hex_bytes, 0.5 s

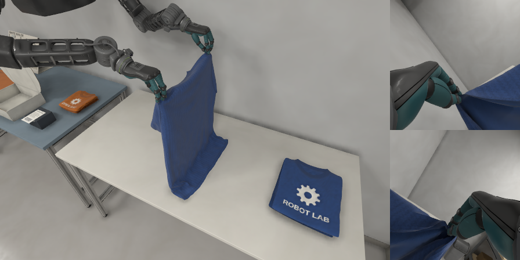R -115 421 615, 41 89 -19, 80 -45 -39, 0, tips 17 40 125, 22 52 126, 8 51 126, -12 47 121. L 55 412 955, 42 88 -21, -80 47 38, 0, tips 16 -44 124, 22 -53 127, 4 -46 124, -13 -47 122. Base. Camera 1745, 0 69 73, 100 0 0

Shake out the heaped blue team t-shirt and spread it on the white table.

7FA59BA9792C7F47FDFFF800800800800800800800800800800800800806A57AA86B47F4805FFF800800800800800800800800800800800800800800800
